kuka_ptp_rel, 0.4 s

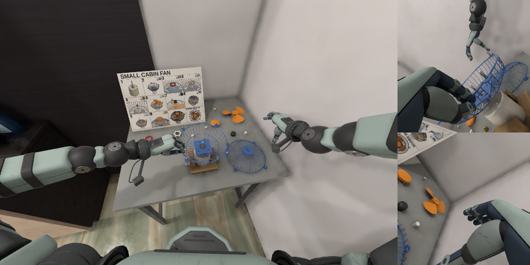R joints 166 13 -17 133 -17 24 -35, 501 -278 170, 39 -7 -92, 91 17 37, 81, tips 13 -10 103, 18 89 104, 3 89 105, -11 90 102. L joints 128 69 43 139 -1 1 -90, 401 71 154, 27 -53 -80, -34 72 -60, 0, tips 11 -33 103, 18 -42 105, 6 -44 104, -8 -37 47. Torso joints 629. Base. Camera 132 2 560, 66 1 -75, 2 -100 0

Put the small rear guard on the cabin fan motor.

L: PTP_REL {A1 -0.05, A2 -0.07, A3 -0.07, A4 -0.57, A5 0.17, A6 -0.33, A7 2.80}
L: GRIP(0.3)
L: SET_index({index_x 0.4, index_y -1.5, index_z 1.0})
L: SET_middle({middle_x -0.7, middle_y 1.0, middle_z -0.8})
